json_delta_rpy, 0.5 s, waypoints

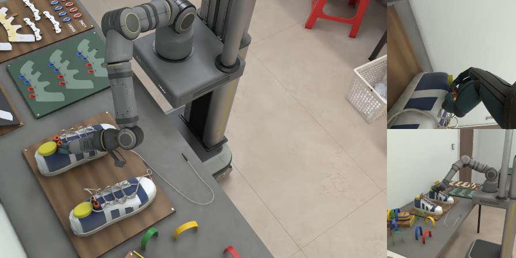R 545 169 913, 22 -64 -74, 92 -11 37, 4, tips 15 27 90, 15 51 91, 5 36 62. Base. Camera 723 892 2103, -38 -41 -83, -82 57 9

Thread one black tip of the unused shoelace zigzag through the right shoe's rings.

{"arm": {"position": {"x": -0.2, "y": -0.3, "z": -0.9}, "rotation": {"roll": 0.0, "pitch": 0.0, "yaw": 0.1}, "grip": 0.00, "thumb": {"thumb_x": 0.0, "thumb_y": 5.0, "thumb_z": 0.0}, "index": {"index_x": 0.0, "index_y": -5.0, "index_z": 0.0}, "middle": {"middle_x": 0.0, "middle_y": 0.6, "middle_z": -0.7}}}
